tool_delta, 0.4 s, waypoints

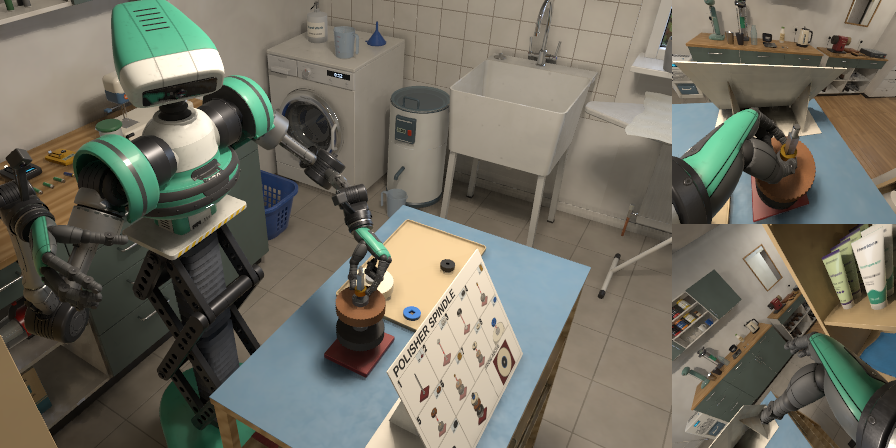R -360 558 684, 95 32 -3, -4 3 -100, 96, tips 15 -12 123, 21 106 124, 4 106 125, -13 107 122, -28 104 102. L 45 874 976, -33 72 -61, -87 2 50, 14, tips 16 -25 124, 16 -64 125, 7 -45 64, -10 -43 57, -22 -42 51. Base. Camera 1076, -1 58 81, 100 2 0

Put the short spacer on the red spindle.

R500500501 L488499512500500500486t499493498i501505499m500500499r500500499l501500500 B500500500
